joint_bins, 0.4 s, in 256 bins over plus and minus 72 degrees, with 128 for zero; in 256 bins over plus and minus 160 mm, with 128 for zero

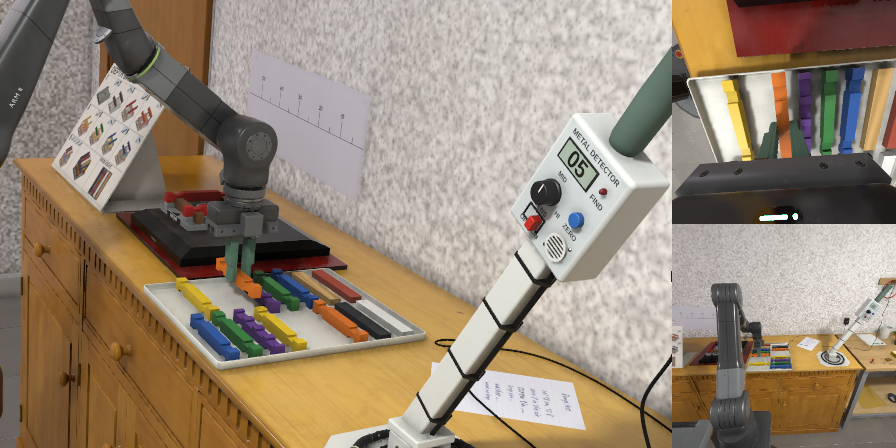R joints -6 39 87 0 54 -86, 562 -16 50, 0 0 -100, 100 2 0, 15. Torso joints 443. Base. Camera -39 -1327 559, 49 83 -27, 87 -48 10

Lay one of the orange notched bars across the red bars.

114 125 111 128 148 142 19 128 128 128 128
